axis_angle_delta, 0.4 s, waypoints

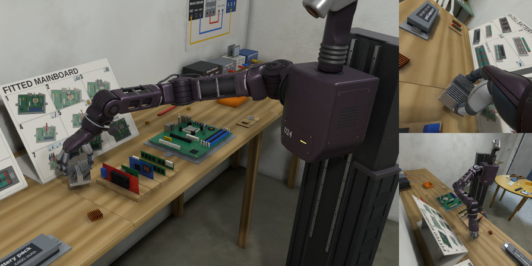R 634 -293 66, -1 0 -100, 100 3 -1, 53, tips 14 9 105, 20 76 107, 5 74 105, -8 34 49, -18 33 44. Base. Camera 776 696 651, -42 -80 -43, -89 44 5

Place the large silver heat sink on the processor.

position: -0.2 -0.1 3.9; gripper: 3.9; thumb: -0.1 2.1 -0.3; index: 0.0 -0.2 0.1; middle: 0.0 -1.7 -0.3; ring: -0.1 0.2 -0.1; little: 0.0 0.2 -0.1
base: 0.0 0.0 0.0
